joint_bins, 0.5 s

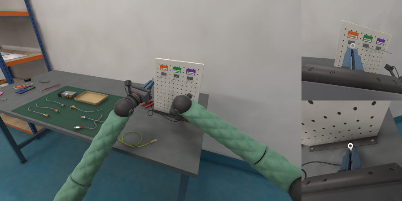R joints 60 20 -63 98 -153 89 70, 886 42 45, 64 2 -76, -10 -99 -11, 5. L joints 25 23 -12 117 -158 29 11, 860 208 246, 90 -36 25, -37 -93 0, 5. Torso joints 547. Camera 151 25 553, 84 22 -49, 25 -97 0

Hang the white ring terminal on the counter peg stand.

128 128 128 128 128 128 128 1 127 112 132 126 132 132 109 1 129
